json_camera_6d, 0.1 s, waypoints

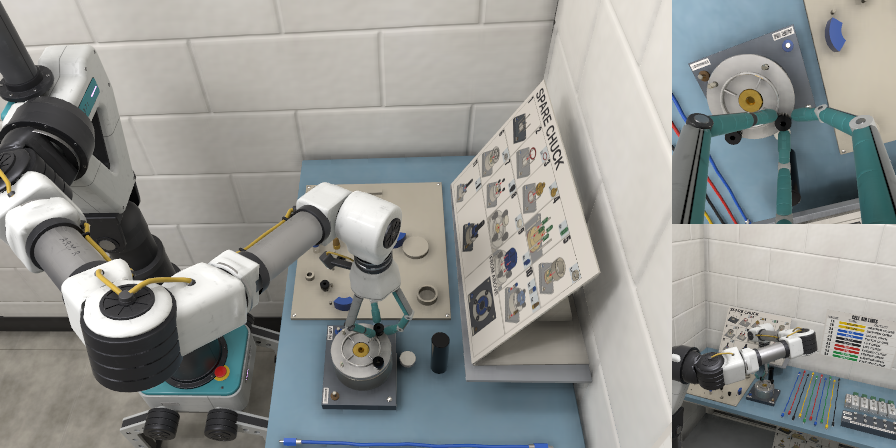R 77 186 1128, 9 64 76, 78 -52 34, 19, tips 0 -16 198, 14 8 199, -14 8 199. Base. Camera 1073, -9 -64 -76
{"arm": {"position": [0.077, 0.186, 1.128], "rotation": [-0.618, -0.564, 0.547, 0.781, -0.521, 0.345], "gripper": 0.019, "thumb": [0.000, -0.016, 0.198], "index": [0.014, 0.008, 0.199], "middle": [-0.014, 0.008, 0.199]}, "base": [0.000, 0.000, 0.000]}

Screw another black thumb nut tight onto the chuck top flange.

{"arm": {"position": [0.077, 0.186, 1.129], "rotation": [-0.996, 0.053, 0.071, 0.005, -0.766, 0.643], "gripper": 0.019, "thumb": [0.000, -0.014, 0.198], "index": [0.014, 0.008, 0.199], "middle": [-0.013, 0.008, 0.199]}, "base": [0.000, 0.000, 0.000]}
